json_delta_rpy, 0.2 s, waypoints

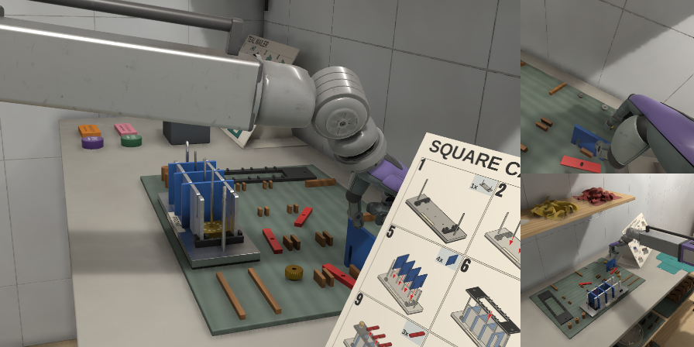R 868 -137 911, 3 29 -96, 99 -11 -1, 6, tips 15 30 122, 15 65 123, 7 37 87, -9 31 79, -18 32 70. Base. Camera 373 -748 1229, 43 84 -32, 90 -44 4

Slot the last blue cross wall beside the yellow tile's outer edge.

{"arm": {"position": {"x": -0.9, "y": 0.6, "z": -18.3}, "thumb": {"thumb_x": 0.1, "thumb_y": -0.1, "thumb_z": 0.0}, "index": {"index_x": 0.0, "index_y": 0.1, "index_z": -0.1}, "middle": {"middle_x": 0.0, "middle_y": 0.1, "middle_z": 0.1}, "ring": {"ring_x": 0.0, "ring_y": -0.1, "ring_z": -0.4}, "little": {"little_x": 0.4, "little_y": 0.4, "little_z": 0.2}}, "base": {"forward": -0.1, "left": 0.0, "turn_left": 0.0}}
